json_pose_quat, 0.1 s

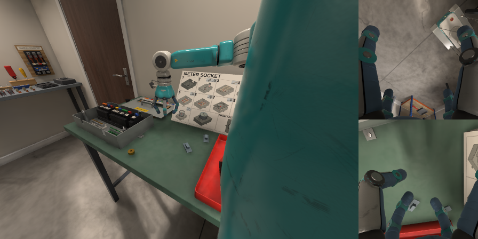R 429 -484 121, 3 0 -100, -84 -54 -2, 54, tips 0 -31 123, 98 0 107, 0 37 123, -20 0 123. L 494 217 447, 0 0 -100, 0 -100 0, 126, tips 0 73 123, 73 0 123, 0 -73 123, -73 0 123. Base. Head -60 30. Camera 121 -79 369, 43 -75 -50, -87 -50 0
{"right": {"position": [0.429, -0.484, 0.121], "rotation": [0.005, -0.877, 0.480, -0.013], "gripper": 0.054, "thumb": [0.000, -0.031, 0.123], "index": [0.098, 0.000, 0.107], "middle": [0.000, 0.037, 0.123], "ring": [-0.020, 0.000, 0.123]}, "left": {"position": [0.494, 0.217, 0.447], "rotation": [0.000, 1.000, 0.000, -0.001], "gripper": 0.126, "thumb": [0.000, 0.073, 0.123], "index": [0.073, 0.000, 0.123], "middle": [0.000, -0.073, 0.123], "ring": [-0.073, 0.000, 0.123]}, "base": [0.000, 0.000, 0.000], "head": [-1.047, 0.523]}

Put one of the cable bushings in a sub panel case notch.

{"right": {"position": [0.406, -0.493, 0.121], "rotation": [0.004, -0.834, 0.551, -0.003], "index": [0.098, 0.000, 0.106], "ring": [-0.020, 0.000, 0.124]}, "left": {"position": [0.494, 0.218, 0.447], "rotation": [0.000, 1.000, 0.000, 0.000]}, "head": [-1.046, 0.523]}
